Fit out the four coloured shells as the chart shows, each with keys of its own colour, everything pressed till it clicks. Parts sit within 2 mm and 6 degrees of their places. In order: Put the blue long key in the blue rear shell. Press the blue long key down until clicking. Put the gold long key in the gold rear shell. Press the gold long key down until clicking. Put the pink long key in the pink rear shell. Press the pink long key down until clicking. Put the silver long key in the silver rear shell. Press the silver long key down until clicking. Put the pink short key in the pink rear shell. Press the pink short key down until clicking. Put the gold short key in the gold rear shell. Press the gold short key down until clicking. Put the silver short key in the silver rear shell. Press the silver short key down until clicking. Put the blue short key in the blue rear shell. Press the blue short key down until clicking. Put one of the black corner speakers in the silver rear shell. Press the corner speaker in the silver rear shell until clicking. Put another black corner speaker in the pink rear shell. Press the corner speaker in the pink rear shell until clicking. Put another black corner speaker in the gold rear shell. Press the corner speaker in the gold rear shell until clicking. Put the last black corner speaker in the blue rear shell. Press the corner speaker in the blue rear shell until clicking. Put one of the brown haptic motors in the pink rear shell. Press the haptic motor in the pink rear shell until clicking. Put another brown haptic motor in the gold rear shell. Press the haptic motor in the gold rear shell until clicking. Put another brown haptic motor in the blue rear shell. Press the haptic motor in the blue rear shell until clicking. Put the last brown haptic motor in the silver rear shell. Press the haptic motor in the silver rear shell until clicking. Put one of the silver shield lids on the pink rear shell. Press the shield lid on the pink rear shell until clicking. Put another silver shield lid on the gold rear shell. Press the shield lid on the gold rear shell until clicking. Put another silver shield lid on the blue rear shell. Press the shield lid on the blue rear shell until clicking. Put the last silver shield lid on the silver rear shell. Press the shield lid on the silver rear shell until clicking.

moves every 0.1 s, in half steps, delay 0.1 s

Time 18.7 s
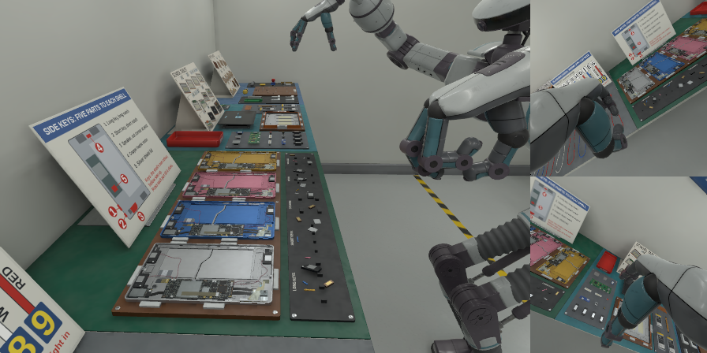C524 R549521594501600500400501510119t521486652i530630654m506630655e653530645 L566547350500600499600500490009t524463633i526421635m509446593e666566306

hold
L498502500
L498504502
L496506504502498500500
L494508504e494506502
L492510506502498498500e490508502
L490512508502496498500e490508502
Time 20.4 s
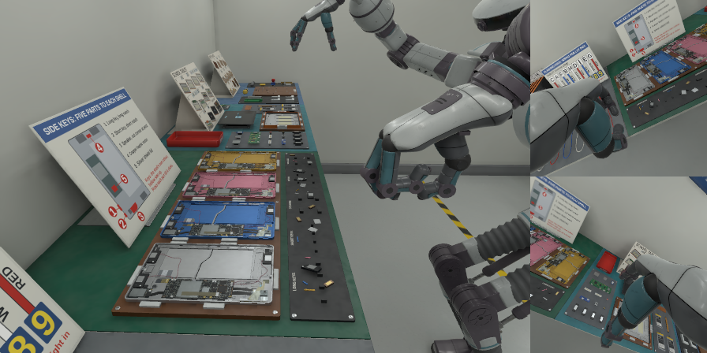C524 R549521594501600500400501510119t521486652i530630654m506630655e653530645 L555559359503600506600497500009t524463633i526421635m509446593e658571308

L475526527504494498500e474512507
L475528529504494498500e474514507
L473528531e472512507
L473528535502496500500e470512509
L473528535502494500500e470510509
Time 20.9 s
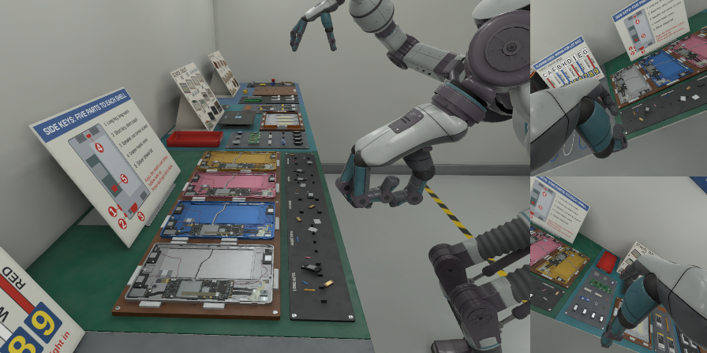C524 R549521594501600500400501510119t521486652i530630654m506630655e653530645 L549566367505599509600495504009t524463633i526421635m509446593e652574309

L473526537502494498500e466506509
L473526539502494498500e466508509
L475524539502494500500e466508511
L475524541502494502500e470508509
L475524541e468504511
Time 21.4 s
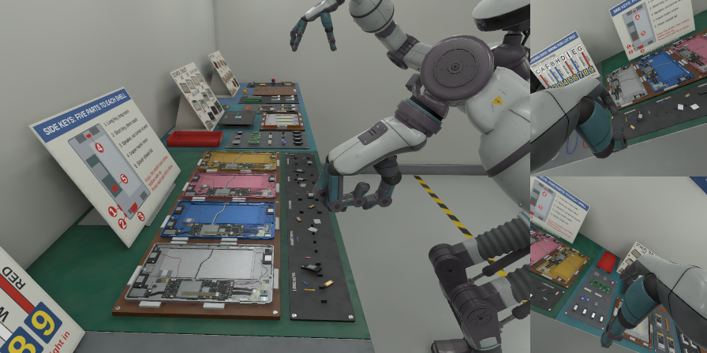C524 R549521594501600500400501510119t521486652i530630654m506630655e653530645 L542573378506599511599493509009t524463633i526421635m509446593e643575311

L477524541500496500500e468502509
L479522542500496500500e468500509
L479520542500496502500e470496509
L479518540500496502500e470494509
L481518540498496502500e472492507
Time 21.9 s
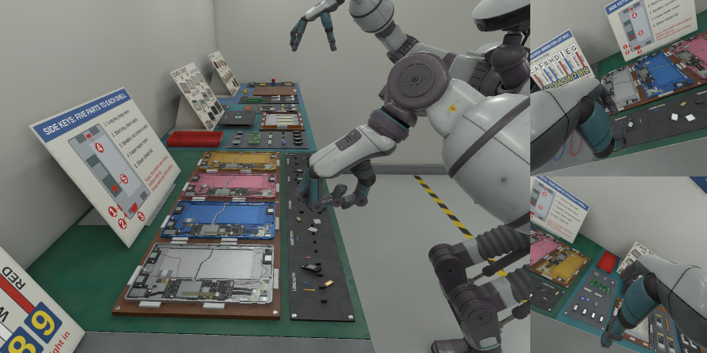C524 R549521594501600500400501510119t521486652i530630654m506630655e653530645 L536579389505599511599493513009t524463633i526421635m509446593e634575314

L483520538498496502500e472490507
L483518536498496504500e474488507
L485516536498496504500e476486505
L485514534498496504500e476488507
L487514530498496502500e476486507
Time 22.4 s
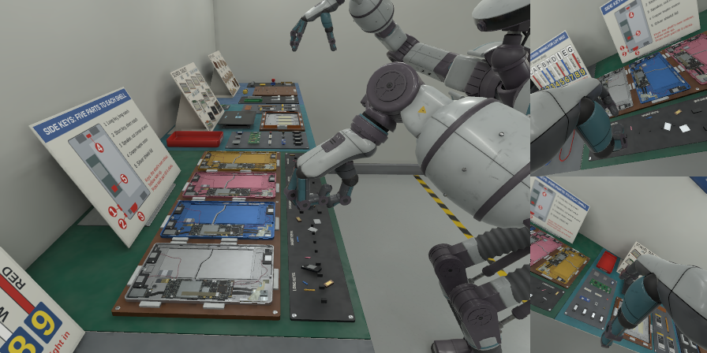C524 R549521594501600500400501510119t521486652i530630654m506630655e653530645 L531583399503600509599496516009t524463633i526421635m509446593e626572316

L489514528498496502500e478484505
L489510524e482484504
L489510524498498504500e482488506
L491510522498498504500e484488506
L494510520498498504500e486484504
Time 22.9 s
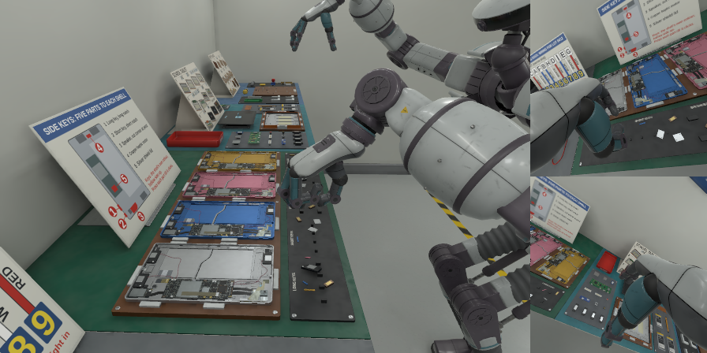C524 R549521594501600500400501510119t521486652i530630654m506630655e653530645 L528586406501600506598498519009t524463633i526421635m509446593e620569318

L494508516498498502500e486484504
L494508514498498502500e486488506
L494506514498498502500e488488504
L496506512498498502500e490488502
L498506510498498502500e492490502
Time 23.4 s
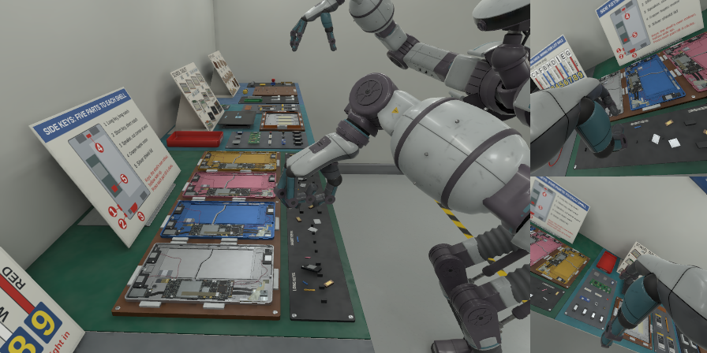C524 R549521594501600500400501510119t521486652i530630654m506630655e653530645 L526588409499600504598500521009t524463633i526421635m509446593e616565319

L498506508e492492504
L496502506500500502500e496492500
L498502504500500502500e498494500
Le500498500
L500500502
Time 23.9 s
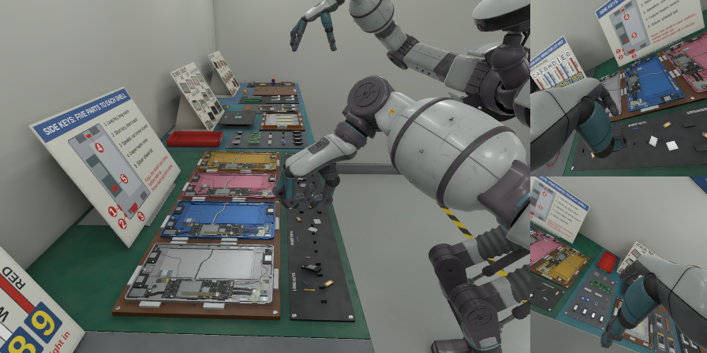C524 R549521594501600500400501510119t521486652i530630654m506630655e653530645 L526589411497600503598502522009t524463633i526421635m509446593e614563319

hold
hold
L500502500t500499500
L502512498498500506500t500496500i500503500
L504526494496500510500t500495500i500505500
L504544492496502512500
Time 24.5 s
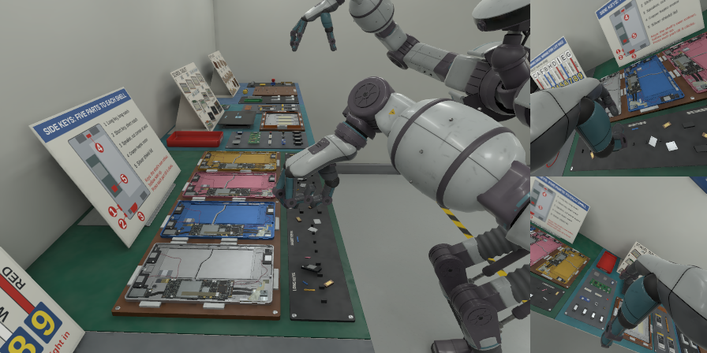C524 R549521594501600500400501510119t521486652i530630654m506630655e653530645 L526590411496600503598504522008t524462633i526421635m509446593e615564319

L504558494498502512500t500497500i501504500
L504564496498502510500
L502560498498500506500t500502500i500501500e518506490
L500546498t500497498i500504498m500500499
L500532498500500502500t499500500i500501500m500500501
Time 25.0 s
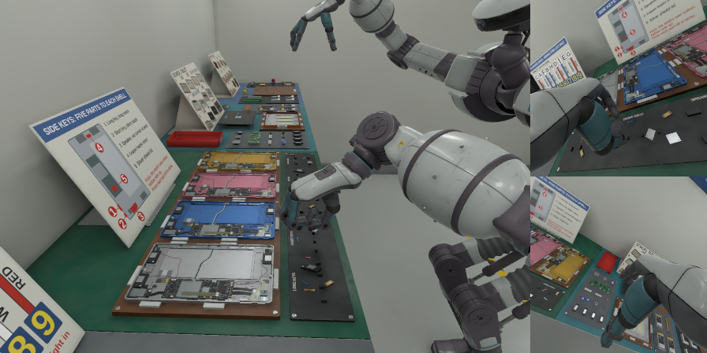C524 R549521594501600500400501510119t521486652i530630654m506630655e653530645 L526604410487599500597513520001t525458633i527427635m509446593e621566317

L502518500t500499500i500501500m500500501
Lt501495498i501505498m500500498
L500500500t500499500i500500501m500499500
Lt500500501i500498501
Lm500500501
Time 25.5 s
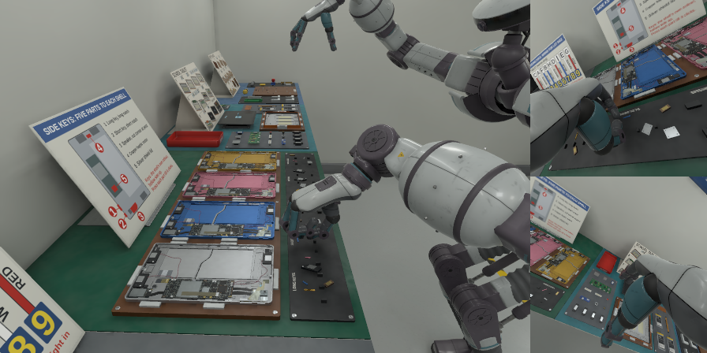C524 R549521594500600500400501510119t521486652i530630654m506630655e653530645 L526608410486599500597513520000t525454632i528431634m509446592e622567316

hold
L498500504
L494504514
L488508520
L484516520
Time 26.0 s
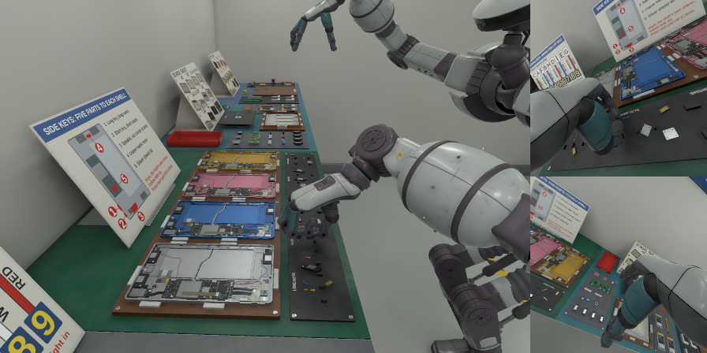C524 R549521594500600500400501510119t521486652i530630654m506630655e653530645 L526609411486599500597513520000t524456633i527428635m509446593e621568317

L488514516
L494508506
L500502502
hold
hold
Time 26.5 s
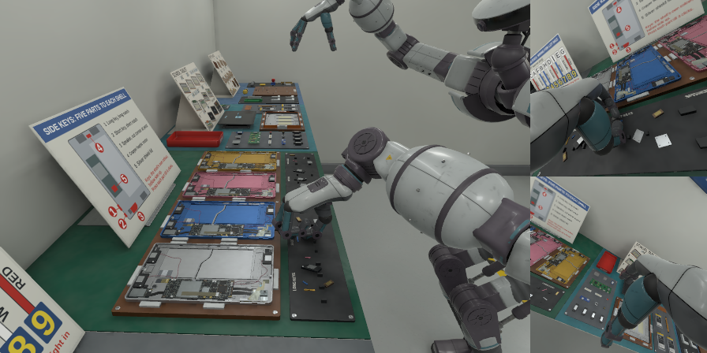C524 R549521594501600500400501510119t521486652i530630654m506630655e653530645 L523611414486599500597513521000t524456633i527428635m509446593e617571320

hold
L498502498500502498500
L496504496
L496506496
L496506498
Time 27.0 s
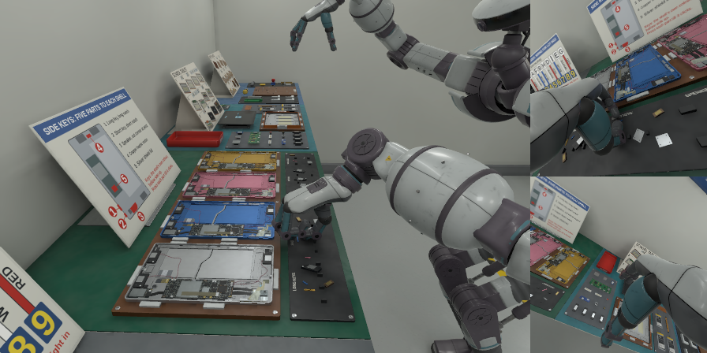C524 R549521594501600500400501510119t521486652i530630654m506630655e653530645 L523612414487599500597513520000t525455633i527428635m509446593e618571319

L502500500
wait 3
Lt499501500
hold
L500502502
L500504502502500502500t500501501
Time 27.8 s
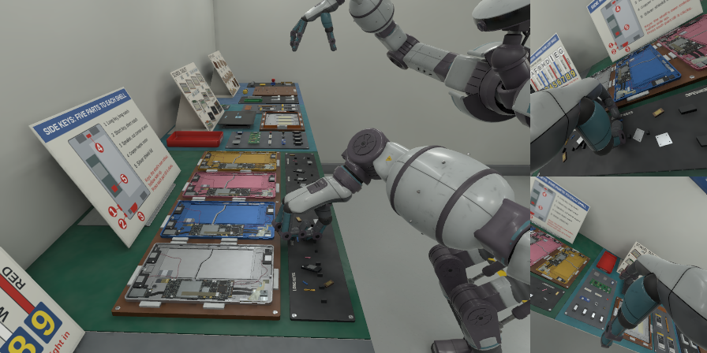C524 R549521594501600500400501510119t521486652i530630654m506630655e653530645 L523612414487599500597513520000t524456633i527428635m509446593e618571319

Lt500497500i500503500
L500504500t501496501i500505501
L498504500i500505500
Lt500497501i500505500
Lt500497501
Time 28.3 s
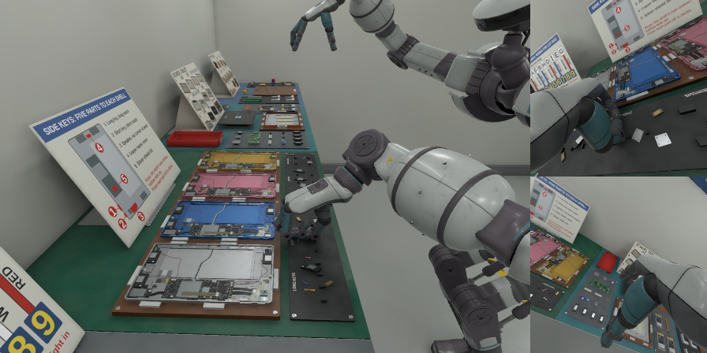C524 R549521594500600500400500510119t521486652i530630654m506630655e653530645 L523612414486599501597513520000t524451633i527433636m509446593e618571319

Lt500501500i500501499
Lt501499498i501503497m500500499
Lt501496497i501505496m500501496
Li501506497
L500496500m500500496
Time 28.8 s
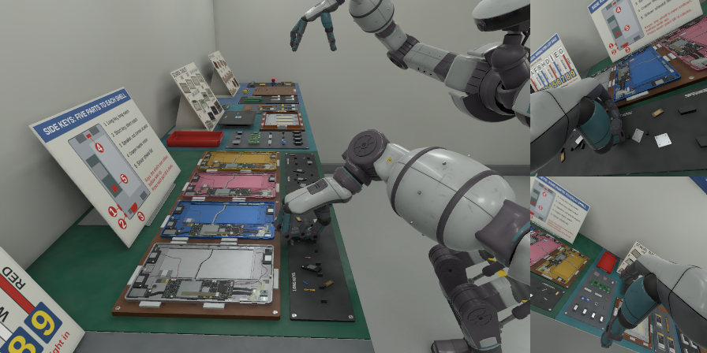C524 R549521594501600500400501510119t521486652i530630654m506630655e653530645 L523612414486599501597513520000t524452632i528433635m509446590e618571319

L500486500m500500496
L496478500500504500500t501495498m500500496
L490474500500512500500t501494498m500500496
L486478498500522500500
L482488498502530500500m500500496
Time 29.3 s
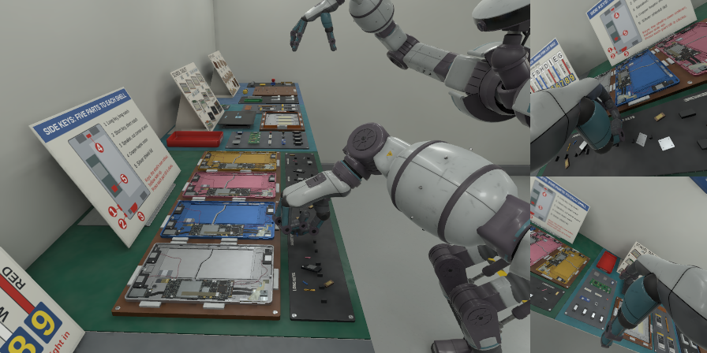C524 R549521594501600500400501510119t521486652i530630654m506630655e653530645 L522608414486599502598513514000t524452633i528434635m509446584e618569319

L480496496502534500500
L480498496502536500500
L480498496504538500500t501494497i501506497m500499498
L478498495504538500500
L478498497504538500500
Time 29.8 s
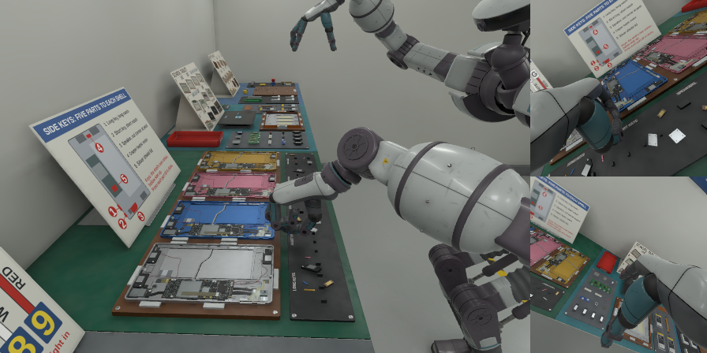C524 R549521594500600500400501510119t521486652i530630654m506630655e653530645 L517607414489599506598512483000t524451633i528434636m509445580e623565316

L476500497504536500500
L476500495502536500500e496490500
L476500495502536498500
L476498497502538498500
L476500499504538498500
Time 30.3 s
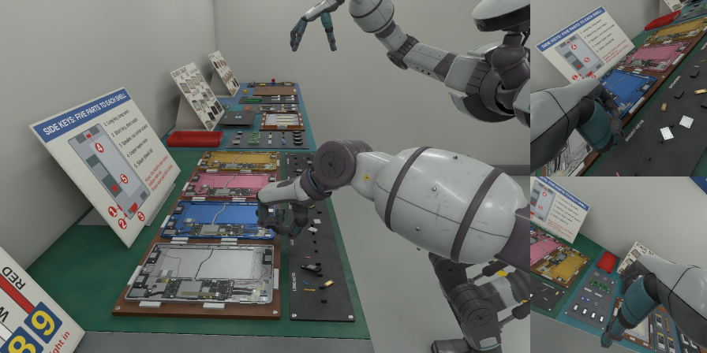C524 R549521594501600500400501510119t521486652i530630654m506630655e653530645 L511607413493599511587512452000t524451633i528434636m509445579e622564316

L476500499504536498500
L476502497502536498500
L478500499500536498500
L478500499502536498500
L478500499502536498500e461512525
